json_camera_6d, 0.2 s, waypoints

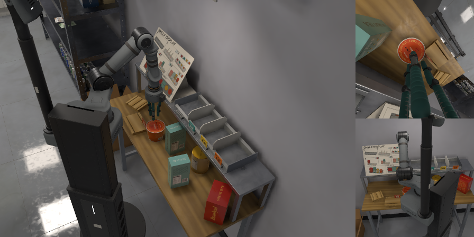R -142 -19 1951, -4 73 68, -89 27 -35, 36. Base. Camera 1512, 4 -73 -68
{"arm": {"position": [-0.142, -0.019, 1.951], "rotation": [0.444, 0.622, -0.645, -0.895, 0.272, -0.354], "gripper": 0.036}, "base": [0.000, 0.000, 0.000]}

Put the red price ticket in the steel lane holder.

{"arm": {"position": [-0.198, -0.020, 2.036], "rotation": [0.482, 0.613, -0.626, -0.875, 0.309, -0.372], "gripper": 0.036}, "base": [0.000, 0.000, 0.000]}
